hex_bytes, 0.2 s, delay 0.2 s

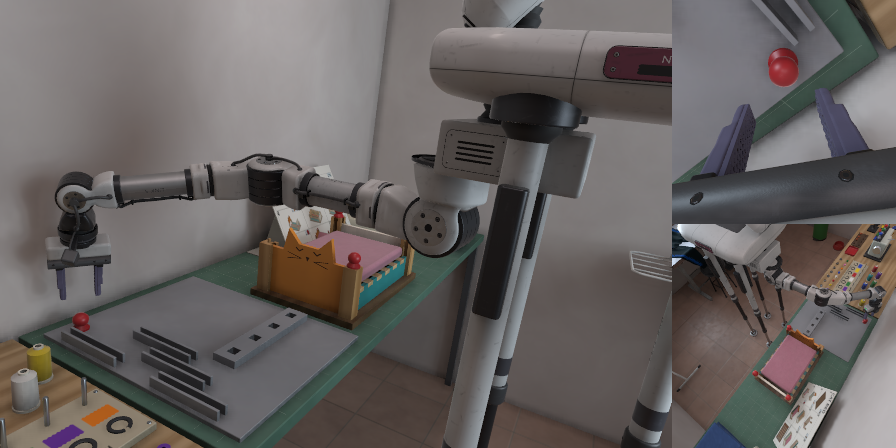R -485 460 928, -10 98 18, -86 1 -51, 52. Base. Camera 1318, 3 27 96, 99 -10 0

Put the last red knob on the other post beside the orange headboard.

80080080080080080085D800800800
